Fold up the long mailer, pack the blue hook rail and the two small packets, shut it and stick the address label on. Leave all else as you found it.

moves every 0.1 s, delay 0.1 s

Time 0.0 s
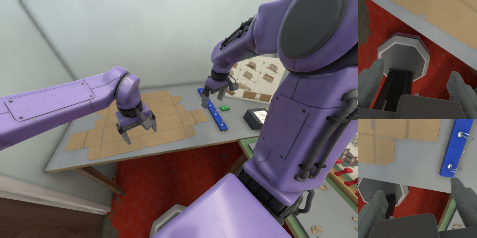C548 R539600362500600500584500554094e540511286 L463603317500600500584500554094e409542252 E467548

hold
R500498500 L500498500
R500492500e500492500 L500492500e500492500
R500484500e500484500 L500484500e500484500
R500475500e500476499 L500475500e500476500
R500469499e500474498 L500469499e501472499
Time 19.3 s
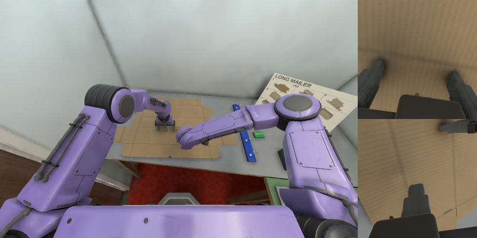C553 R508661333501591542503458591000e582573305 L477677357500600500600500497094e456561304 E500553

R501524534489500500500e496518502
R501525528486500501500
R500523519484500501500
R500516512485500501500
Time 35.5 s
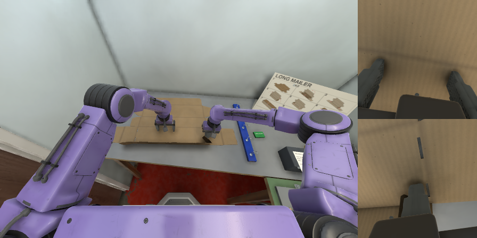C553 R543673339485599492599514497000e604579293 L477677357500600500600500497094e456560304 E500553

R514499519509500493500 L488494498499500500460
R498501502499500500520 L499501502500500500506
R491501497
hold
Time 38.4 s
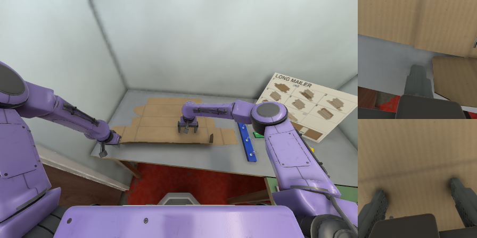C553 R513677354500600500600500497093e571582308 L412671321497599513600503498000e422536294 E500553

L535507513501500505500
L514508522502501498500
L494506528503501490500
R500509501 L485504533502501485500
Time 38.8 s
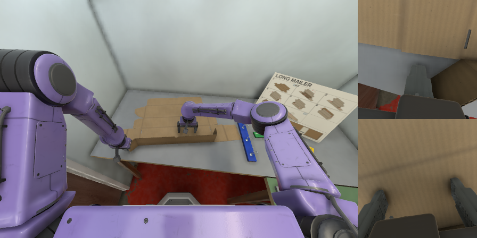C553 R512677353500600500600500497094e570582308 L420674325495599516600506498000e428538296 E500553

L490502538498501484500
L500501540493501485500
L515500537488501488500
L528500532485501491500
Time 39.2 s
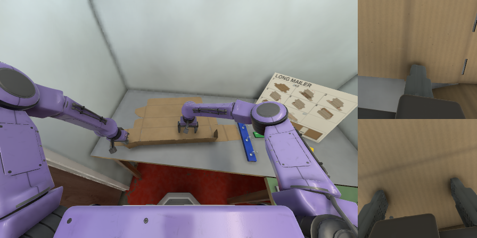C553 R513677353500600500600500497094e571582308 L419674336511599512599489497000e407546294 E500553

L534500522483501497500
L533501512483501502500
L530501501486502506500
L527501494489502508500
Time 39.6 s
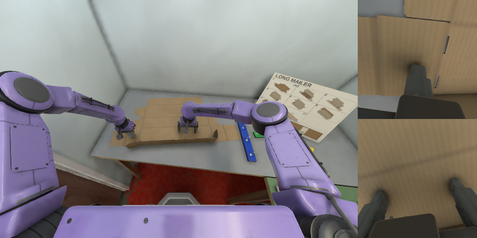C553 R512677353500600500600500497094e570582308 L430674342514599492599486498000e416551301 E500553

L521501491493501508500
L515501491495500507500
L508501493497500505500
L504501496
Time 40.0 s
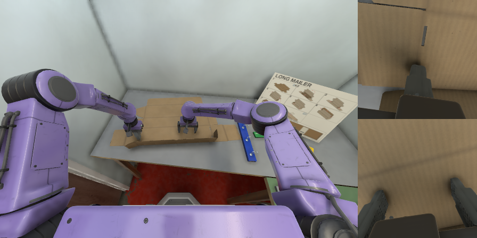C553 R512677353500600500600500497094e570582308 L437674339504599483600495498000e426550303 E500553

hold
hold
L495500507501500497500
R500507501 L490500512502500494500
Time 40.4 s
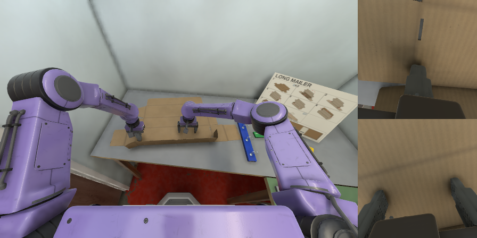C553 R512677353500600500600500497094e570582308 L438674338503598483600496498000e426550303 E500553

R501497501 L481500515505499492500
R504487502 L476501513508499491500
R520484507e518491497 L472500508512499492500
R539485511e528493495 L473499503513499494500
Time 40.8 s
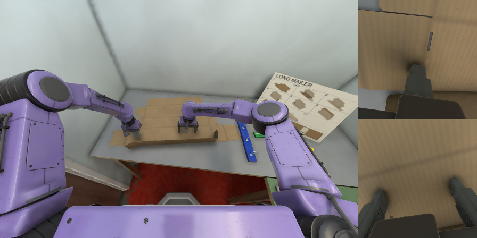C553 R514673353500600500600500497094e573580306 L430674342514599491599486498000e415550298 E500553

R558492516e537498491 L473496510510499501500
R568496519500500500460e538498489 L473494524505500507500
R573498523499500500460e537501488 L471494541502500513500
R574500523499500500460 L471498550500500514500
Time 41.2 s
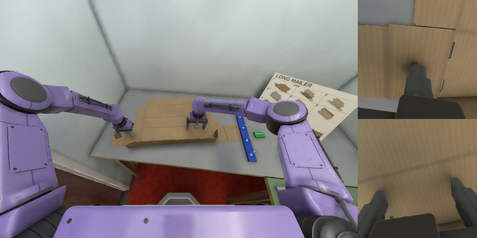C553 R535671360500600500600500497058e585579304 L420672349510600500600490497000e412550298 E500553

R573499523500500500460 L474503554500500511500
R569501520500500499460 L479507554
R556507516500500499480e515512491 L485510546
R540515511 L490511536
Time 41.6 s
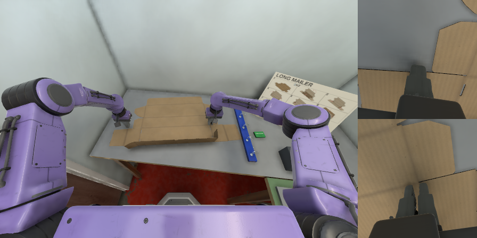C553 R559671367500600499600500497000e594580300 L412673367500600500600500497000e417563304 E500553

R522515507 L494508521
L498504510
hold
hold
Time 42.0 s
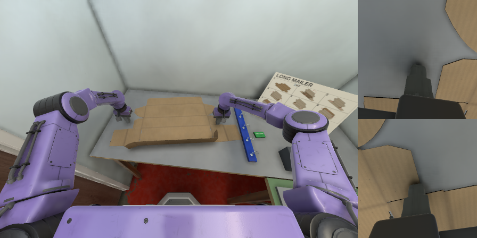C553 R565675368500600499600500497000e594584299 L411675372500600500600500497000e417570305 E500553

hold
hold
hold
R500500499
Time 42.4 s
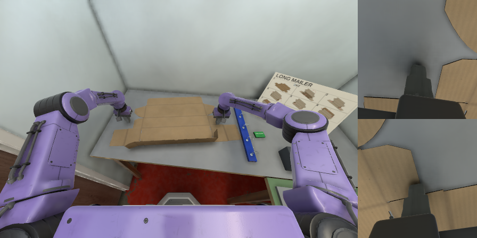C553 R565675368500600499600500497000e594584299 L411675372500600500600500497000e417570305 E500553

hold
hold
hold
hold
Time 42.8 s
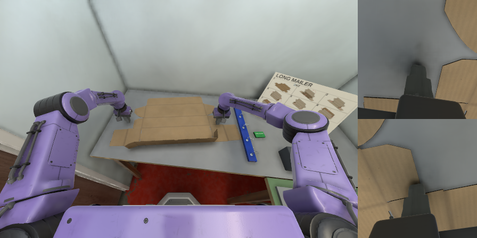C553 R565675368500600499600499497000e595584299 L411675372500600500600500497000e417570305 E500553

R494491497501496500500 L498493485500496500500
R485484493501492501500 L497485468500493500500
R465482485501492501500 L495482450500493500500
R447489478e491488505 L496486440500495500500
R431496475e480492511 L495492436
